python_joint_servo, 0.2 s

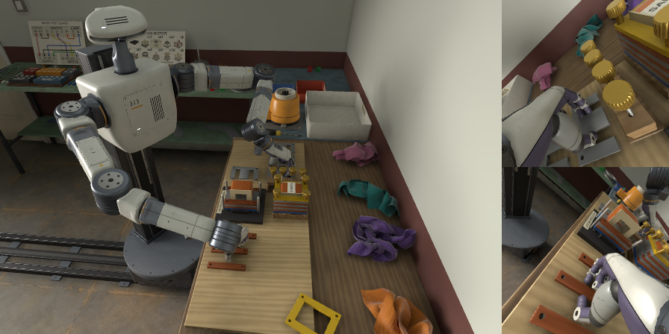R joints 78 17 -90 41 121 -87 -103, 618 -115 10, 0 0 -100, -55 84 0, 13, tips 17 24 107, 18 61 108, 6 44 74, -10 40 66, -21 39 59. L joints 81 56 -100 116 39 -86 106, 532 284 29, 2 2 -100, -79 -61 -3, 33, tips 15 -22 124, 24 -70 125, 6 -71 125, -10 -40 66, -21 -39 60. Torso joints 617. Base. Camera 1062 -536 807, -51 61 -61, 77 63 -2
right.servo_j([1.358, 0.297, -1.565, 0.715, 2.114, -1.510, -1.805])
right.gripper.move(0.013)
right.move_thumb(0.017, 0.024, 0.107)
right.move_index(0.018, 0.061, 0.108)
right.move_middle(0.006, 0.044, 0.074)
right.move_ring(-0.010, 0.040, 0.066)
right.move_little(-0.021, 0.039, 0.059)
left.servo_j([1.408, 0.971, -1.748, 2.028, 0.677, -1.497, 1.851])
left.gripper.move(0.033)
left.move_thumb(0.015, -0.022, 0.124)
left.move_index(0.024, -0.070, 0.125)
left.move_middle(0.006, -0.071, 0.125)
left.move_ring(-0.010, -0.040, 0.066)
left.move_little(-0.021, -0.039, 0.060)
torso.move(0.617)
base.move(0.000, 0.000, 0.000)

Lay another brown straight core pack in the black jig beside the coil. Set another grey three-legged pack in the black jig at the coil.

right.servo_j([1.358, 0.292, -1.565, 0.707, 2.114, -1.512, -1.807])
right.gripper.move(0.011)
right.move_index(0.018, 0.056, 0.108)
left.servo_j([1.403, 0.969, -1.750, 2.023, 0.673, -1.493, 1.852])
left.gripper.move(0.013)
left.move_thumb(0.019, -0.059, 0.110)
left.move_index(0.022, -0.053, 0.120)
left.move_middle(0.005, -0.054, 0.119)
left.move_ring(-0.010, -0.040, 0.063)
left.move_little(-0.020, -0.039, 0.057)
